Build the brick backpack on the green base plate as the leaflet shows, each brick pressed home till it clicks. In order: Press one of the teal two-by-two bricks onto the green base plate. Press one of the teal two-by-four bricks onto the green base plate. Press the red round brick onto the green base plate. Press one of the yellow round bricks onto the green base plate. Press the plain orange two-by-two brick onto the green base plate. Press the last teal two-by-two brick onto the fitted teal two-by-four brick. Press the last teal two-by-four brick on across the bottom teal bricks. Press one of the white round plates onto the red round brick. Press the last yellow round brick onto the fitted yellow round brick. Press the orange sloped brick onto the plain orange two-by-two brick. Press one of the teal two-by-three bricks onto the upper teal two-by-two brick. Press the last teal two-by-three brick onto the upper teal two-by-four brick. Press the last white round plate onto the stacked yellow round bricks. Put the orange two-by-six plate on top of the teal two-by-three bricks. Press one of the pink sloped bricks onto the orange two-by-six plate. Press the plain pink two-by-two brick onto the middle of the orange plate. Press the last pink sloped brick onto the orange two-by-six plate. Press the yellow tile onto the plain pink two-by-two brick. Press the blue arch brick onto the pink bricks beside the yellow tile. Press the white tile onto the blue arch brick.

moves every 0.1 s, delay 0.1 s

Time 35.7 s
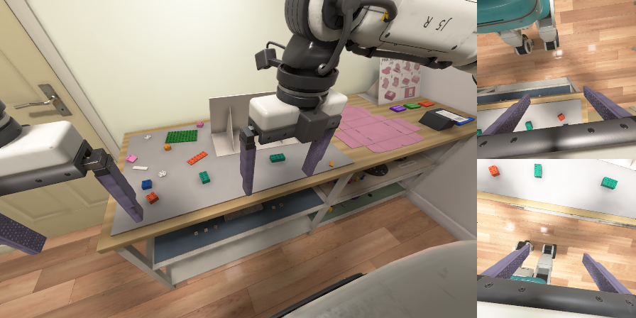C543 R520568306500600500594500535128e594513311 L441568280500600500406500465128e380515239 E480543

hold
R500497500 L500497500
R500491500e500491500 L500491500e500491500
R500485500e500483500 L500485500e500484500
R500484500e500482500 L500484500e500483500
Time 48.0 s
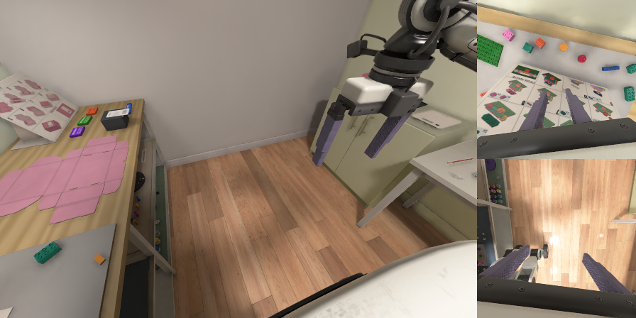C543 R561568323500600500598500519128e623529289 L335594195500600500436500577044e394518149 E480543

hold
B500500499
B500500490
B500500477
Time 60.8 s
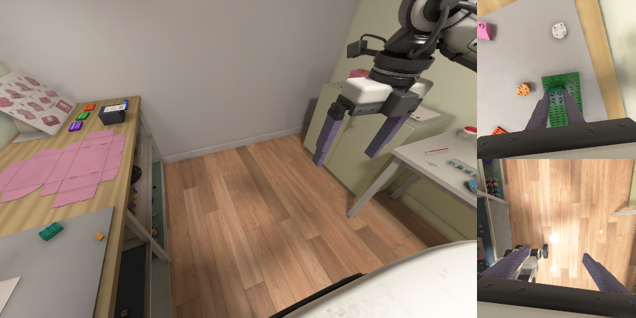C543 R561568323500600500598500519128e623529289 L344634119500600500401500486031e406529138 E480543

hold
hold
hold
L500502503
L500505505e498498502
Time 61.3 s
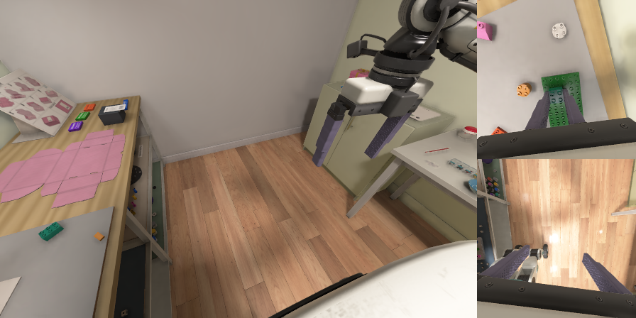C543 R561568323500600500598500519128e622529289 L344634119500600500401500487031e406529138 E480543

L500505503
L500504500
L500503500
L500503500
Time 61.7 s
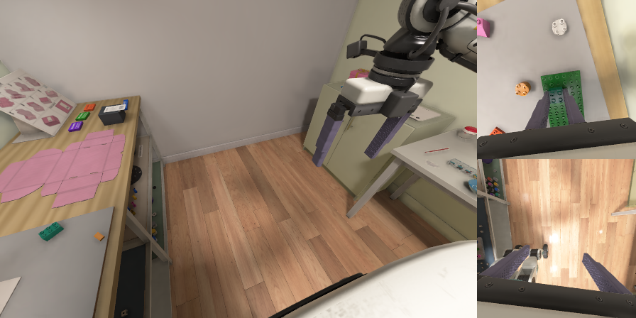C543 R561568323500600500598500519128e622529289 L344636120500600500401500486031e405529138 E480543

L500506500
L500510500
L500513501
L500515501
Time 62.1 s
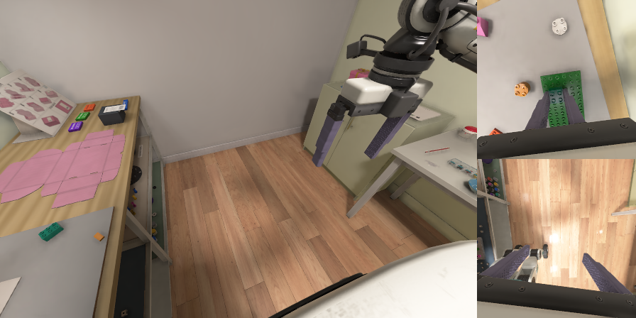C544 R561569323500600500598500519128e622529289 L343637120500600500401500486031e405531138 E480543

hold
hold
L500511501
L500506501
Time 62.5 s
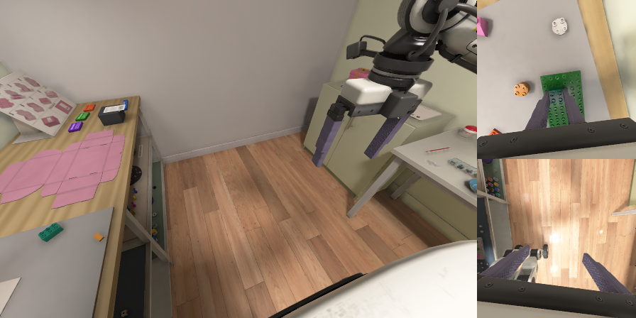C544 R561569323500600500598500519128e622529289 L343637119500600500401500486031e404531138 E480543

L500504500
L500502500
hold
hold
hold
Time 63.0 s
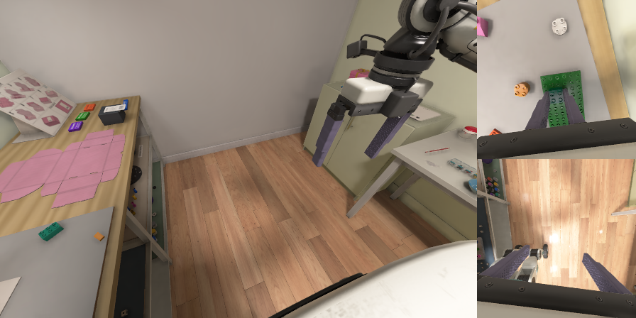C544 R561568323500600500598500519128e622529289 L344637120500600500401500486031e405530138 E480543

L500502501500500500513
L500501501
hold
hold
L500501500
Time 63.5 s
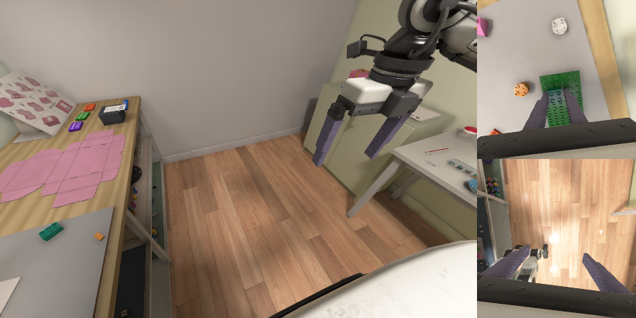C543 R561568323500600500598500519128e622529289 L344637120500600500401500486045e405530138 E480543

hold
L500495500
L500485500
L500472504
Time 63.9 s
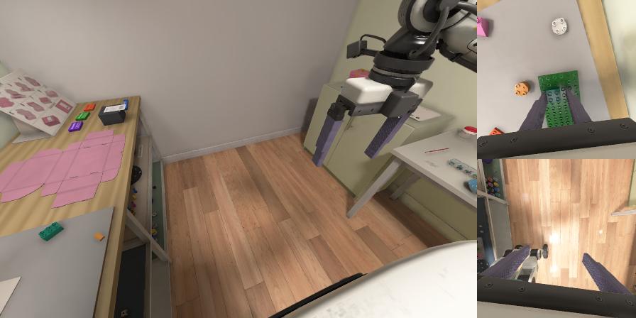C543 R561568323500600500598500519128e623529289 L344636120500600500401500486044e406529138 E480543

L500461511e506471502
L498459522e505466506
L498463533
L498467541501499499500
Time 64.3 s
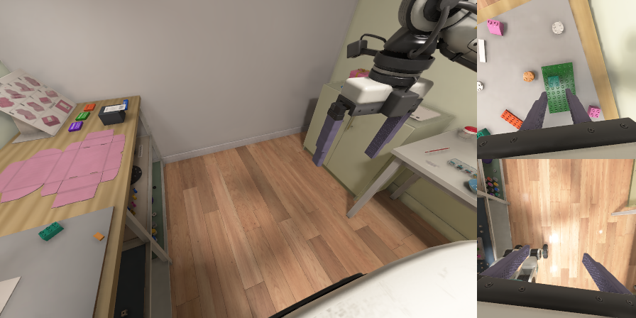C543 R561568323500600500598500519128e622529289 L343619127500600499401500486044e408517139 E480543

L498469543
L497470544501499500500
L497469543
L498469543501499500500e500478513
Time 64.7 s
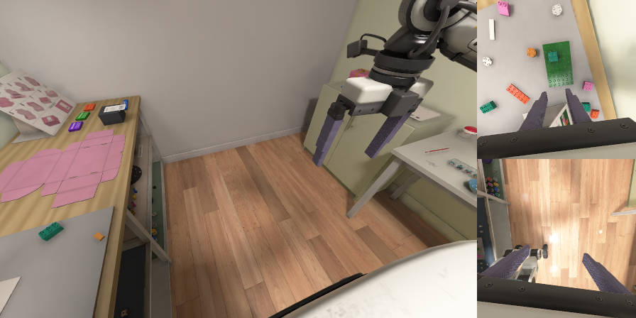C543 R561568323500600500598500519128e622529289 L342605146500600499401500485044e410505143 E480543

L498470543
L497470543
L497469543501499500500
L498469543
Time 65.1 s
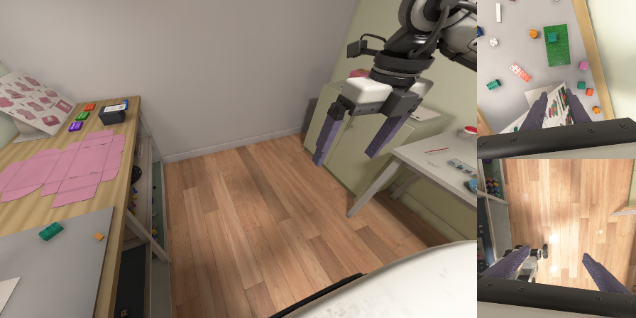C543 R561568323500600500598500519128e622529289 L341591165500600500401500484044e409496149 E480543

L498470543
L498470544500499499500e492497509
L497470544e489506503
L499471543e487510501
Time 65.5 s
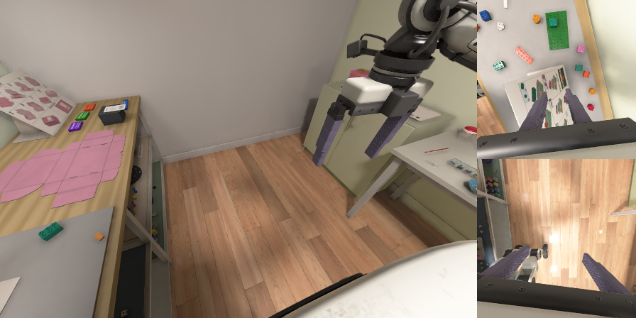C544 R561568323500600500598500519128e622529289 L340577184500600499402500482044e407492154 E480543

L504474544501499500500e488507504
L512479545e491501508
L520485545e491503505
L527491544501499500500e493502504
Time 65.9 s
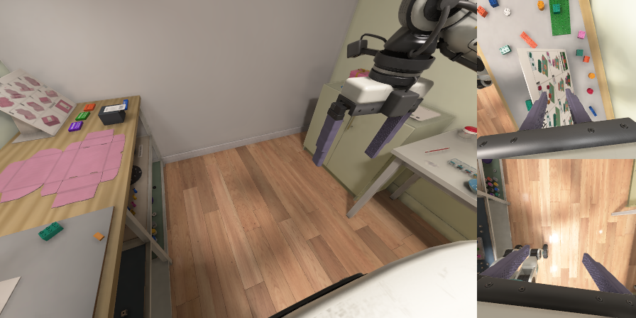C543 R561568323500600500598500519128e622529289 L343567204500600499402500481044e402494157 E480543

L532496541e497496506
L536500539501499499500e497495508
L536501539e490504507
L535507538501499499500e486506509
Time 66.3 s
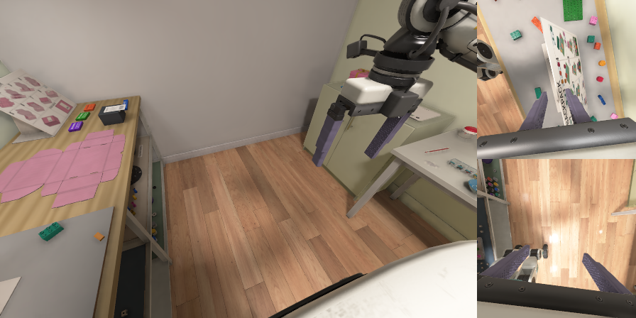C543 R561568323500600500598500519128e622529289 L358565222500600499402500480044e400493159 E480543

L533515536
L529527531500499500500
L522539524
L515548517
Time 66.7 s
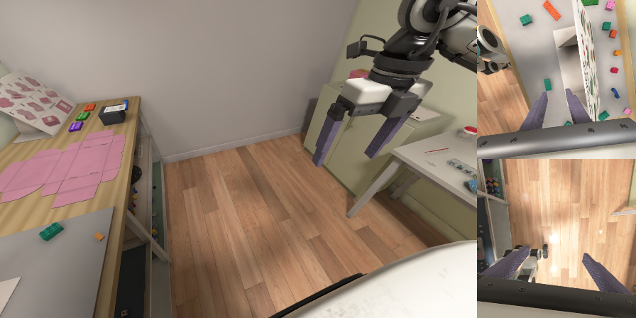C543 R561568323500600500598500519128e622529289 L371574237499600499402499479044e394495165 E480543

L510551512
L509552510
L509552509e482516516
L508551509501499500500e481520518
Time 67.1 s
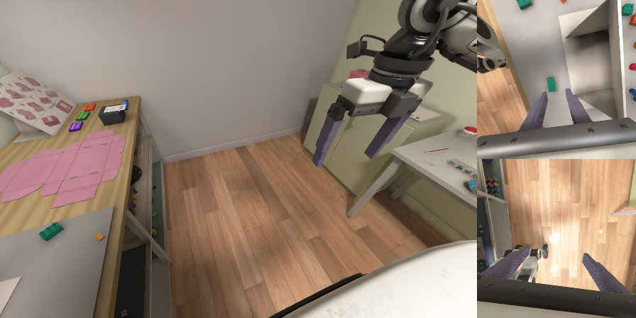C543 R561568323500600500598500519128e622529289 L376597242500600499402500479044e385500172 E480543

L508551510e479527517
L508550509501500500500
L507549507
L504542506
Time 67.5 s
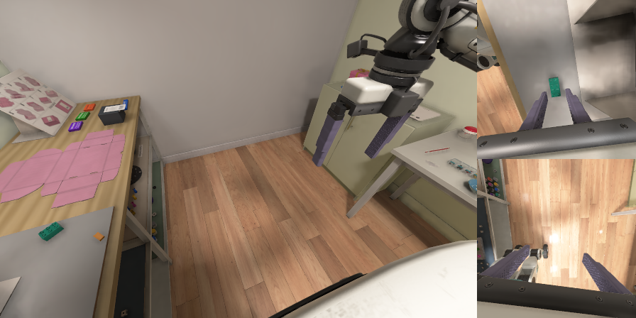C543 R561568323500600500598500519128e623529289 L380619246500600500402500478044e376512180 E480543

L502531503
L501518501
L500508500
hold
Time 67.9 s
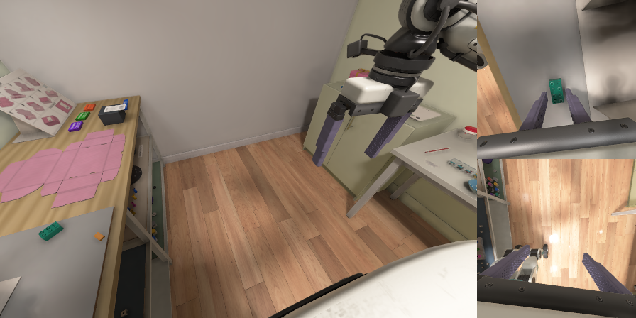C543 R561568323500600500598500519128e623529289 L381631247500600500402500478044e372527182 E480543

L500500500
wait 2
L500508500
L500517500
L500518500
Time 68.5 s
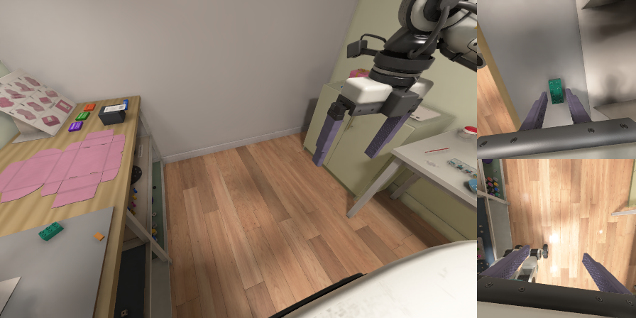C543 R561568323500600500598500519128e622529289 L381632247500600500402500478044e371529182 E480543

L500513500500499500500
L500507500
hold
hold
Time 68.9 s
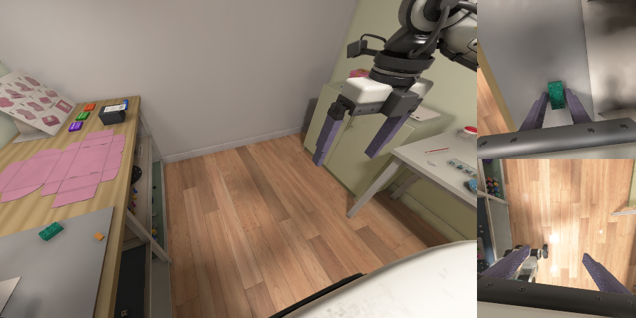C543 R561568323500600500598500519128e622529289 L381638247500600500403500477044e371536181 E480543

L500500500500500500460
L500500500500500500460
L500499500500500500460
L500499500500500500468
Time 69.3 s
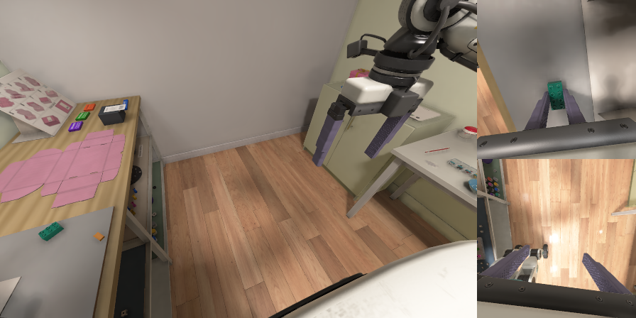C543 R561568323500600500598500519128e622529289 L381638247500600500403500477031e371536181 E480543

hold
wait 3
L500489500
L500477500
L499463499
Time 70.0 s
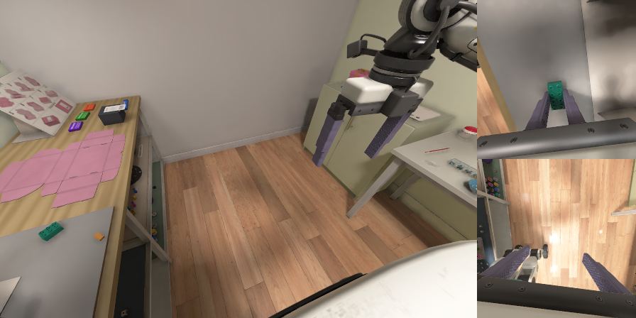C543 R561568323500600500598500519128e623529289 L381637247500600500403500477031e371533181 E480543

L497454497
L494449494
L492448491
L491448490500501500500
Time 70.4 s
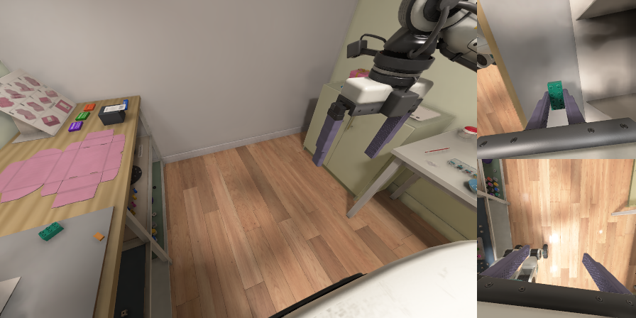C543 R561568323500600500598500519128e622529289 L379617246500600500403500477031e376512180 E480543

L490449490
L489450489
L489449489
L489449489
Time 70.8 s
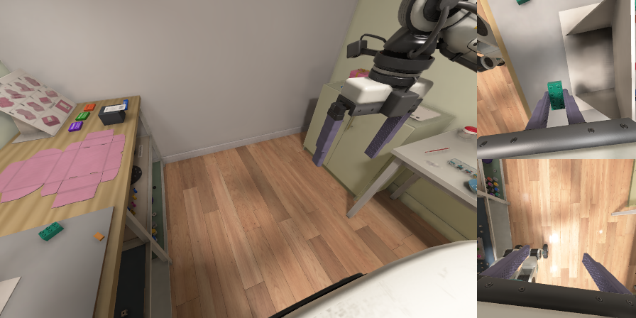C543 R561568323500600500598500519128e622529289 L375594241499600501402500478031e387499172 E480543

L487450488e517488489
L482455483499501500500e515491489
L476462477e513495488
L470475470e510501488
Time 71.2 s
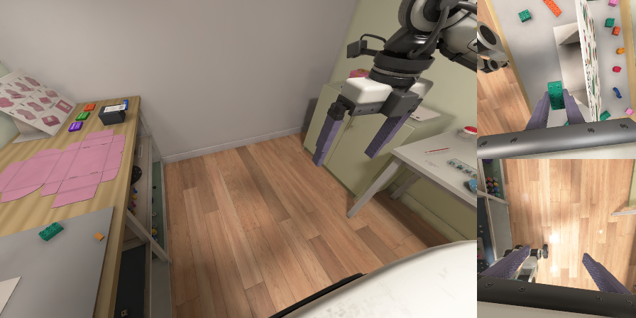C543 R561568323500600500598500519128e622529289 L369573235500600501402500479031e395494165 E480543

L464487466499501500500e507504488
L462495463e503506490
L462499462e501507492
L463504461499501501500e500508493
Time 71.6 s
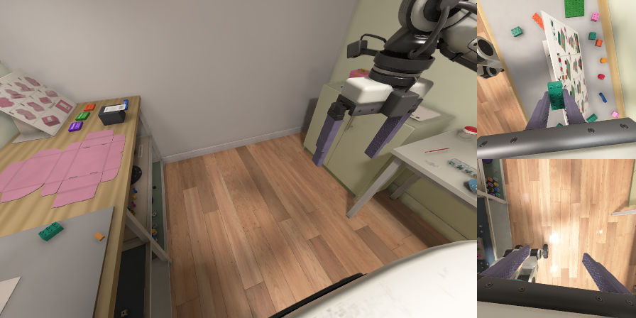C543 R561568323500600500598500519128e622529289 L354565221501600501402501480031e398495159 E480543

L467508459e501509492
L475515456499501501500e504509488
L483522454e509508485
L492528455499501501500e512508484
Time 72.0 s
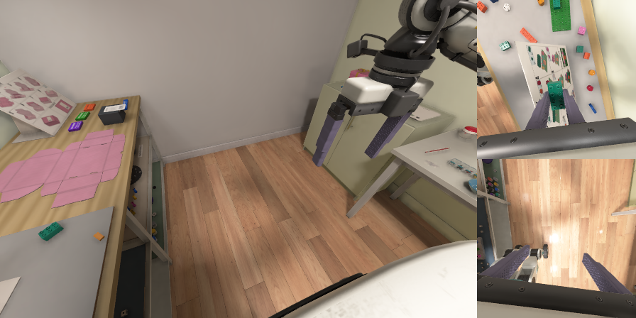C544 R561568323500600500598500519128e623529289 L340568203501600501402501481031e399500155 E480543

L499531457e514508483
L502532458499501500500e514509483
L503532457500501500500e513509485
L502533457
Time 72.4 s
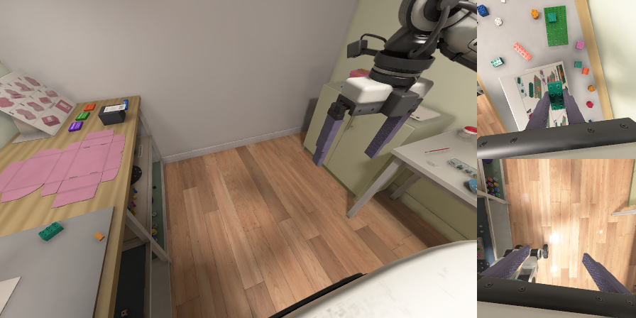C543 R561568323500600500598500519128e622529289 L339582183500600500402500483031e404504148 E480543

L502532458499501500500
L503532458499501500500
L503532458
L503532458500501501500
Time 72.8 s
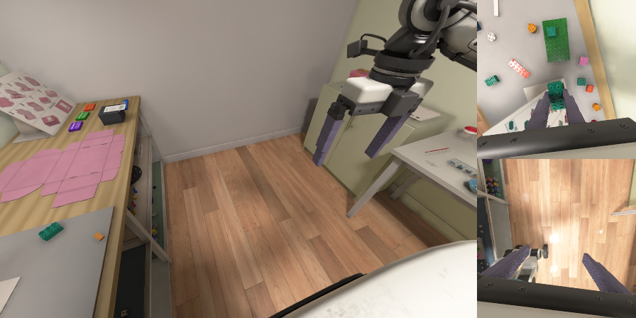C543 R561568323500600500598500519128e622529289 L340596164501600500401501484031e409509142 E480543

L502532457
L502532457
L502532459499501500500
L502534463
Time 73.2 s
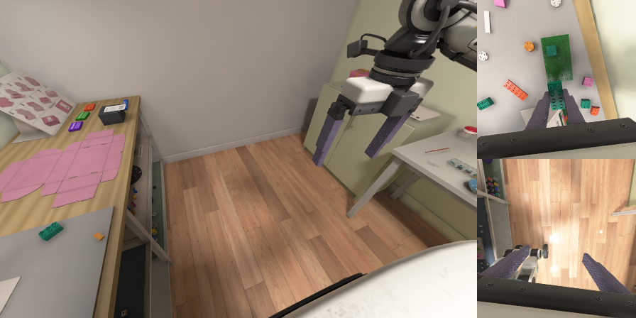C543 R561568323500600500598500519128e622529289 L341611146500600501401500485031e411517138 E480543

L502535469
L502530480
L500523491
L500513497
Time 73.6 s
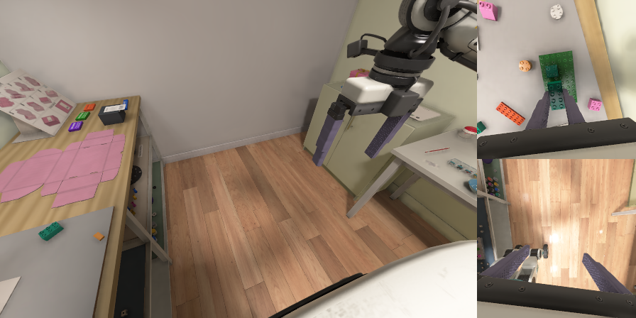C543 R561568323500600500598500519128e623529290 L342625132500600501401500486031e411526136 E480543

hold
L500500500
hold
hold
L503507501
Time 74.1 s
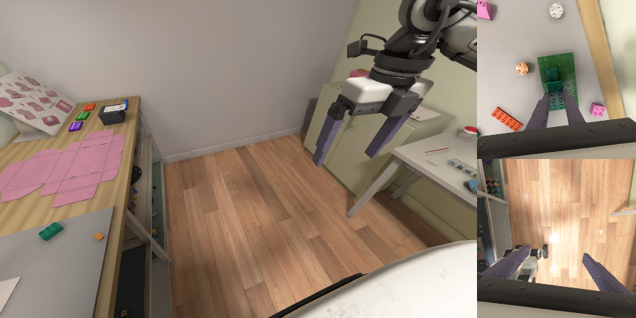C543 R561568323500600500598500519128e622529289 L342629131500600500401500486031e410528136 E480543

L505514502
L504514501
L502511499
L500508499
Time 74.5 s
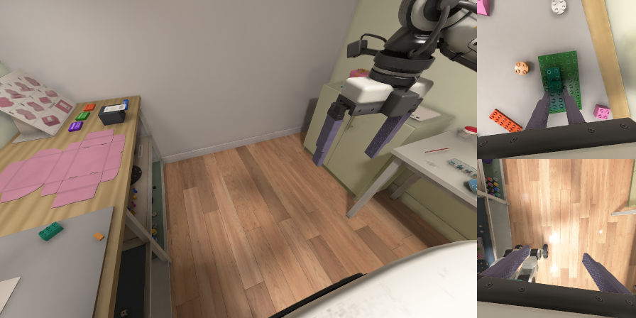C543 R561568323500600500598500519128e622529289 L344633132500600500401500486031e410530136 E480543

L500505500
L500503500
L500503500
L500505500
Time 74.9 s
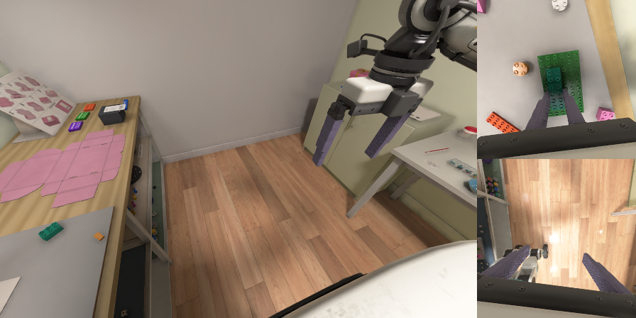C543 R561568323500600500598500519128e622529289 L344636132500600500401500486031e409531136 E480543

L500509500
L500515500
L499518500
L499517500
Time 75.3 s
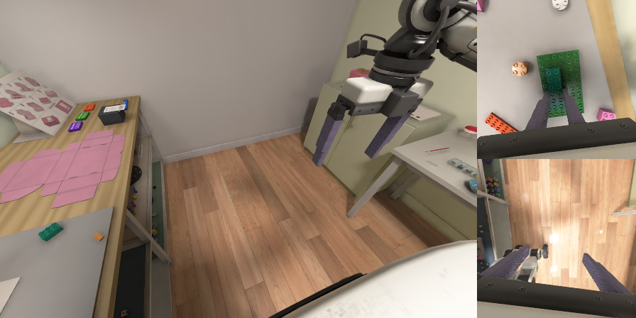C544 R561568323500600500598500519128e622529289 L343637131500600500401500486031e408533135 E480543

L499516500
L500511500
L500505500
L500503500
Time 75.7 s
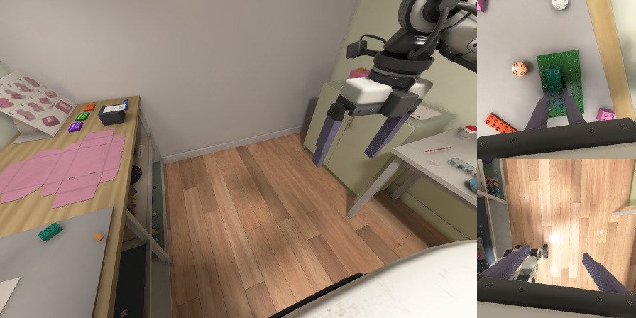C544 R561569323500600500598500519128e622529289 L343637131500600500401500486031e408533135 E480543

L499501500e497496502
Le497497502
L500501500
hold
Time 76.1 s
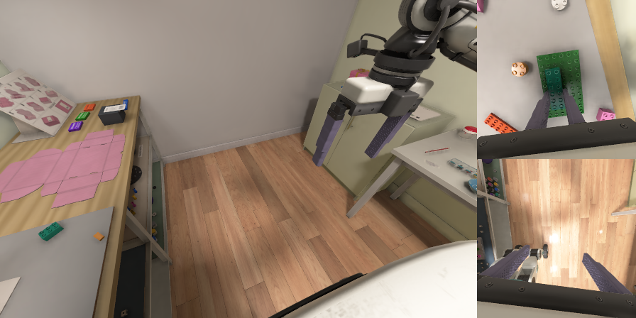C543 R561568323500600500598500519128e622529289 L344637132500600500401500486031e409531136 E480543

hold
L500500500500500500513
hold
hold
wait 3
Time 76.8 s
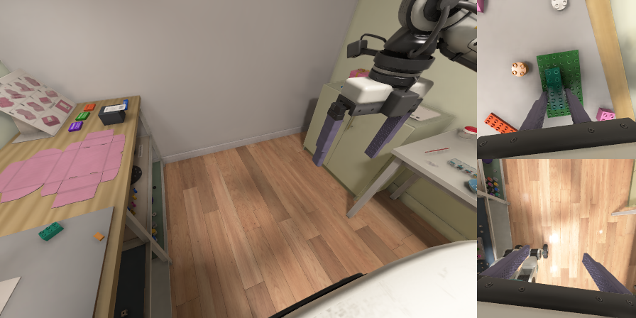C543 R561568323500600500598500519128e622529289 L344637132500600500401500486044e409531136 E480543

L500495501
L499485503500501500500
L493479510500502500500
L485479523500504500500
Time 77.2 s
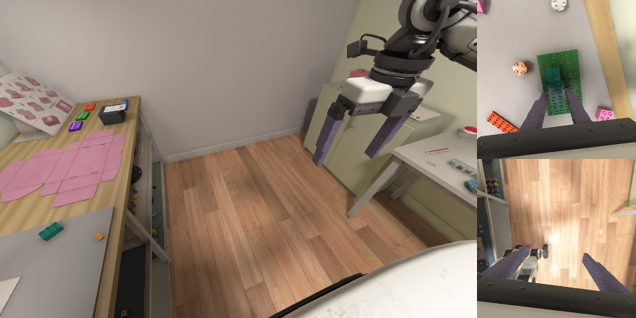C543 R561568323500600500598500519128e622529289 L344634132500600500401500487044e409529136 E480543

L478484535500507499500
L474490540500508499500
L472494541500508500500
L473495540500508501500
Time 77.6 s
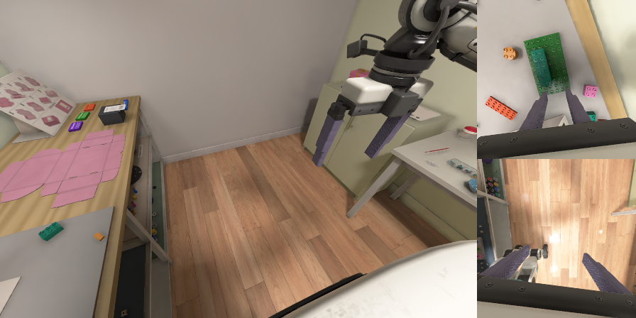C543 R561568323500600500598500519128e622529289 L335627146501600500400501496044e402527140 E480543

L477496535500507500500
L483498526500505500500
L490499515500503500500
L496499506
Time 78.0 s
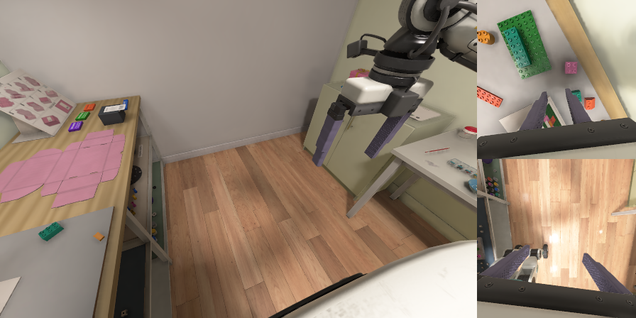C544 R561568323500600500598500519128e623529289 L325625161501600500400501506044e393529148 E480543

hold
hold
hold
B505500500
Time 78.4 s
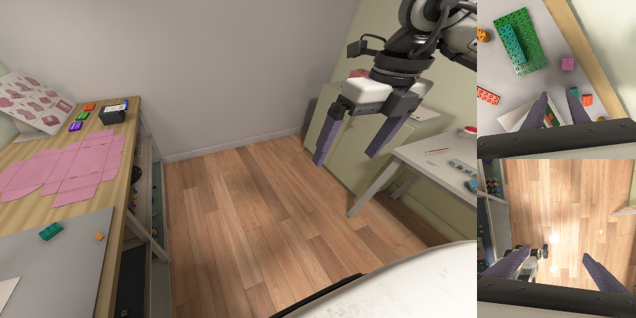C543 R561568323500600500598500519128e622529289 L324625162500600500400500507044e392529149 E480543

B516500500
B532500500
B545500500
B551500500
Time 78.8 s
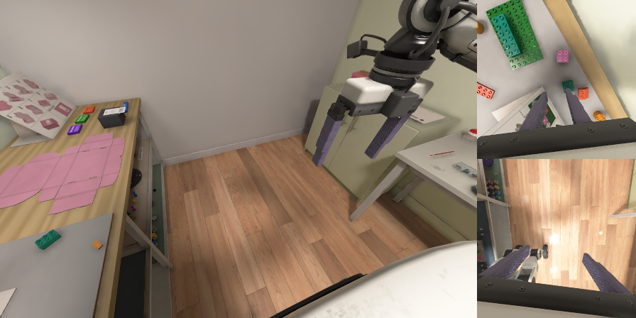C543 R561568323500600500598500519128e623529288 L324625162500600500400500507044e393529147 E479543

B548500500
B540500499
B526500499
hold
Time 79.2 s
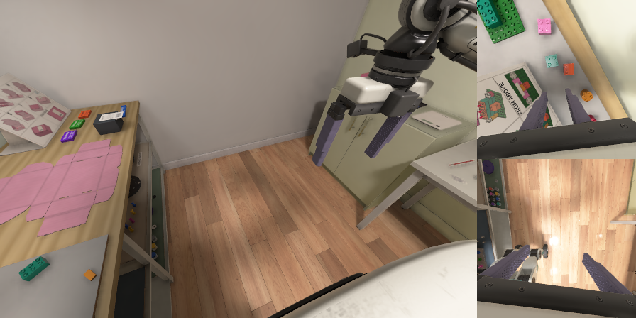C544 R561568323500600500598500519128e623529288 L324625162500600500400501507044e393529147 E480543

hold
L500500499 B500500500
L495501507500501500500
L489502518500503500500
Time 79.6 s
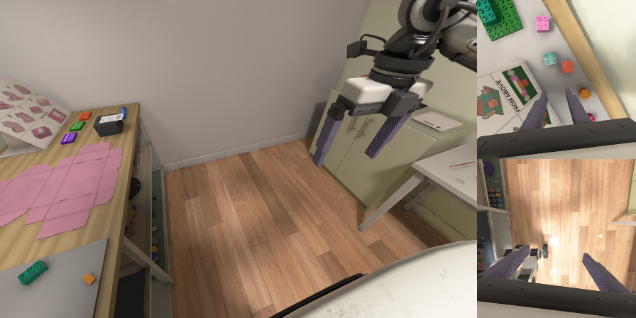C543 R561568323500600500598500519128e622529290 L323625163500600500400500507044e392529149 E479543

L484503525500505500500
L480503529500507500500
L476504535500507500500
L475505537500507500500
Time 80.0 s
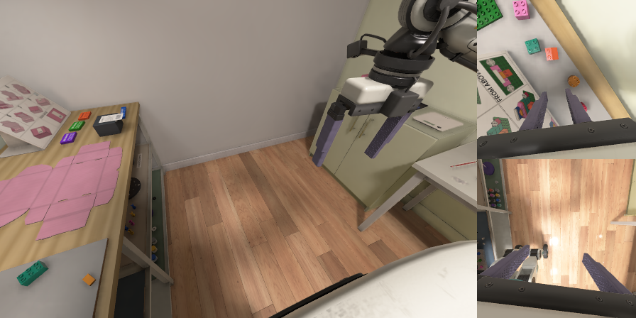C543 R561568323500600500598500519128e622529290 L316626174501600500401501516044e385532156 E480543

L476506535500507501500
L478506531500507501500
L484508522500505501500
L491510513
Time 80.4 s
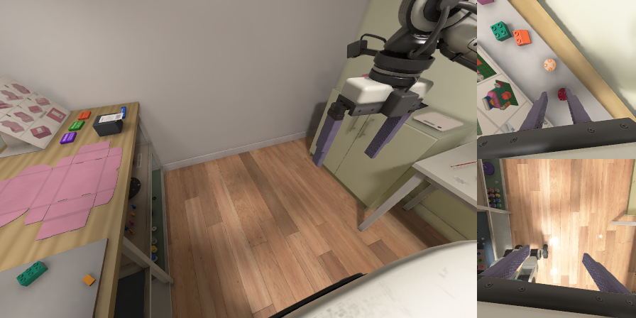C543 R561568323500600500598500519128e622529289 L306628189501600500403501526044e376537170 E480543

L496507505500501500500
hold
hold
hold
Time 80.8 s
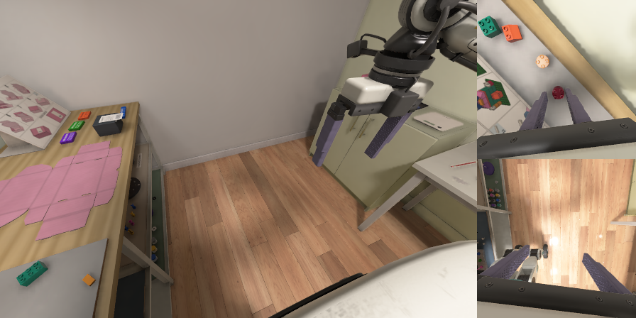C543 R561568323500600500598500519128e622529289 L304631191501600500404501527044e373539176 E480543

L499509502
L498517504
L499518503
L500514501
